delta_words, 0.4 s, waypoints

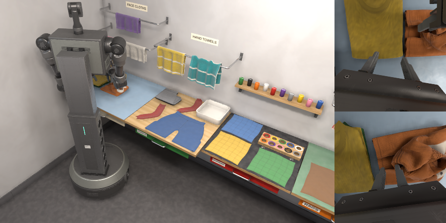R -502 1262 2160, 0 100 6, 88 3 -48, 25. L -646 1233 2149, 27 93 25, 68 0 -73, 60. Base. Camera 2112, 2 60 80, 100 -3 0

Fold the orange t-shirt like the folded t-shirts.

R right 33 up 43 near 37 tipaway 4 ccw 7 tipright 4 open 34 L right 1 B500500500
